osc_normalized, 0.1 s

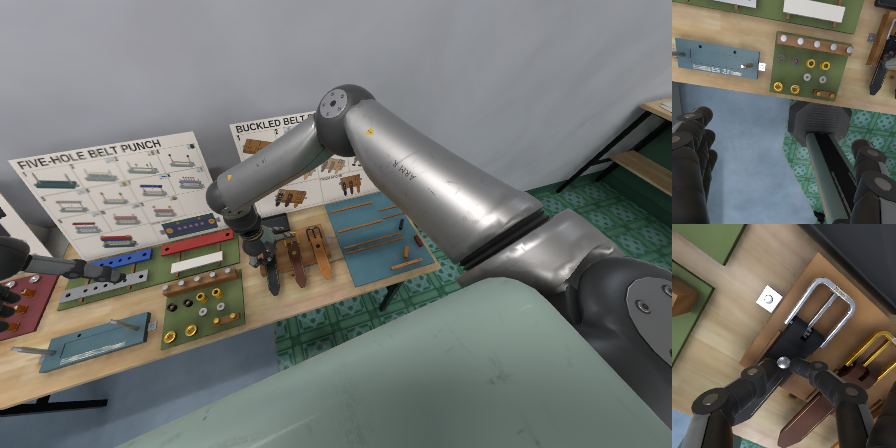R 514 51 57, 2 -4 -100, 59 -80 4, 10, tips 0 -15 145, 23 103 129, 0 13 147, -23 102 129. L 399 340 346, 0 0 -100, 0 -100 0, 126, tips 0 76 145, 23 -74 147, 0 -74 147, -23 -74 147. Base. Head -22 54. Camera 123 -25 702, 54 -22 -81, -37 -93 0

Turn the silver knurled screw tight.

[0.004, -0.004, 0.003, -0.006, 0.003, 0.161, 0.84, 0.000, 0.000, 0.000, 0.000, 0.000, 0.000, 0.000, 0.000, 0.000, 0.000, 0.000, 0.000, 0.000, 0.000, 0.000, 0.000, 0.000, 0.000, -1.00, 0.000, 0.000, 0.000, 0.000, 0.000, 0.000, 0.000, 0.000, 0.000, 0.000, 0.000, 0.000, 0.000, 0.000, 0.000, 0.000, 0.000]
